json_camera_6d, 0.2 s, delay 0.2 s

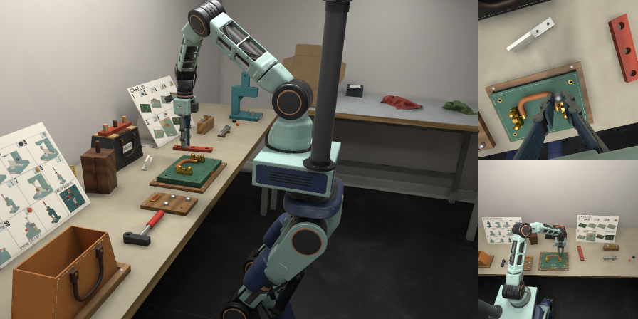R -218 -71 1672, -3 94 34, 26 -32 91, 18. Base. Camera 638, 4 -94 -35
{"arm": {"position": [-0.218, -0.071, 1.672], "rotation": [-0.964, -0.118, 0.237, 0.263, -0.320, 0.910], "gripper": 0.018}, "base": [0.000, 0.000, 0.000]}

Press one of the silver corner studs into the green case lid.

{"arm": {"position": [-0.221, -0.054, 1.718], "rotation": [-0.964, -0.127, 0.234, 0.263, -0.326, 0.908], "gripper": 0.000}, "base": [0.000, 0.000, 0.000]}
